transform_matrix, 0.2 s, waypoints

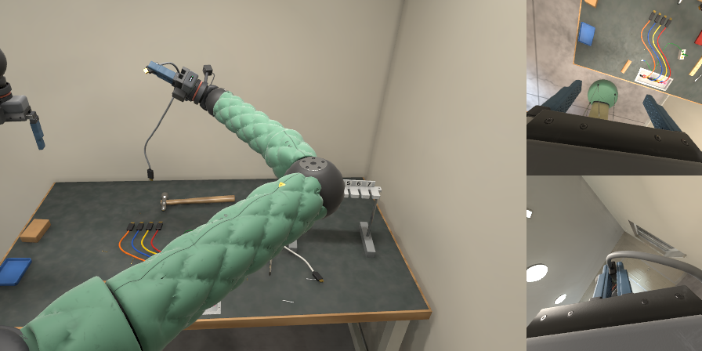R 926 -367 655, 21 87 46, 74 17 -65, 10. L 759 -30 525, 0 0 -100, 0 -100 0, 110. Camera -152 -491 1003, 82 -15 -56, -16 -99 3
right matrix: 0.642 0.738 0.206 0.926 -0.471 0.168 0.866 -0.367 0.605 -0.653 0.456 0.655; gripper: 0.010
left matrix: 1.000 0.000 -0.003 0.759 0.000 -1.000 0.002 -0.030 -0.003 -0.002 -1.000 0.525; gripper: 0.110

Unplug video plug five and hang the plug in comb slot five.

right matrix: 0.740 0.595 0.315 0.902 -0.518 0.205 0.830 -0.417 0.429 -0.777 0.460 0.687; gripper: 0.000
left matrix: 1.000 0.001 -0.004 0.757 0.001 -1.000 0.002 -0.030 -0.004 -0.002 -1.000 0.526
